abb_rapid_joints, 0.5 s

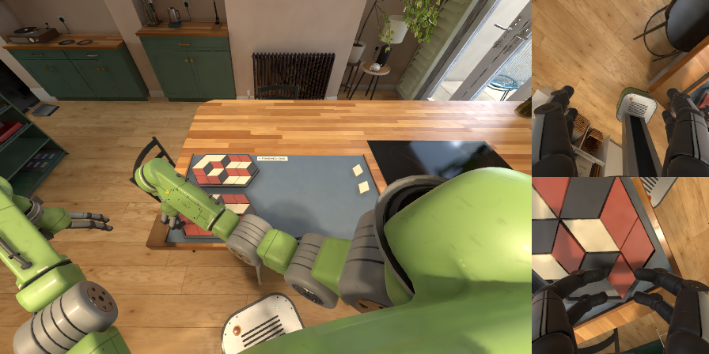R joints -35 24 31 53 128 137 39, 518 107 49, 1 1 -100, -56 83 0, 36, tips 18 -27 131, 18 25 131, -18 25 131, -18 -26 132. L joints 23 0 80 36 68 -158 152, 508 382 153, 0 0 -100, 29 -96 0, 126, tips 18 74 147, 18 -74 147, -18 -74 147, -18 74 147. Torso joints 806. Base. Head -25 53. Camera 102 -28 715, 55 -25 -80, -42 -91 0
T_ROB_R: MoveAbsJ [-34.8,23.8,31.3,53.2,128.0,137.3,38.5], vmax, fine, tool0;
T_ROB_R: g_MoveTo 36.0;
T_ROB_R: Set_thumb [18.3,-26.8,131.0];
T_ROB_R: Set_index [18.4,25.2,131.4];
T_ROB_R: Set_middle [-18.4,25.3,131.5];
T_ROB_R: Set_ring [-18.4,-26.0,131.8];
T_ROB_L: MoveAbsJ [23.3,0.4,80.5,35.6,68.5,-157.7,152.2], vmax, fine, tool0;
T_ROB_L: g_MoveTo 126.1;
T_ROB_L: Set_thumb [18.4,74.0,146.6];
T_ROB_L: Set_index [18.4,-74.1,146.5];
T_ROB_L: Set_middle [-18.4,-74.1,146.5];
T_ROB_L: Set_ring [-18.4,74.1,146.5];
Set_torso [805.6];
Set_base [0.0,0.0,0.0];
Set_head [-24.7,52.6];

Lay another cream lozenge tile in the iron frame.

T_ROB_R: MoveAbsJ [-26.4,2.6,51.7,59.3,118.7,149.1,8.9], vmax, fine, tool0;
T_ROB_R: g_MoveTo 46.2;
T_ROB_R: Set_thumb [18.3,-32.0,130.9];
T_ROB_R: Set_index [18.4,30.8,130.3];
T_ROB_R: Set_middle [-18.4,31.0,130.4];
T_ROB_R: Set_ring [-18.4,-31.0,130.7];
T_ROB_L: MoveAbsJ [23.3,0.5,80.4,35.6,68.5,-157.6,152.1], vmax, fine, tool0;
Set_base [0.1,0.0,0.0];
